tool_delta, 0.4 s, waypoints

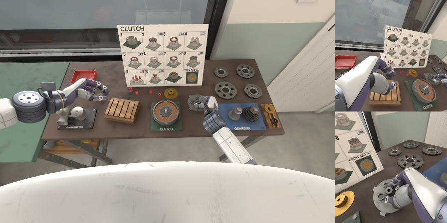R 162 673 419, -47 71 53, 74 0 67, 12, tips 16 26 124, 15 64 126, 6 44 74, -10 40 66, -21 39 60. L -244 490 337, 76 64 8, 11 0 -99, 12, tips 15 -34 124, 23 -61 126, 6 -60 125, -10 -40 66, -22 -39 60. Base. Head -1 62. Camera 691, 0 88 47, 100 0 0

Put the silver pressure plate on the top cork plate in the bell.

R500500500500500500488t501519495i503480493m500500497r500500497l501500497 L500500500t500500500i500500500m500500500r500500500l500500500
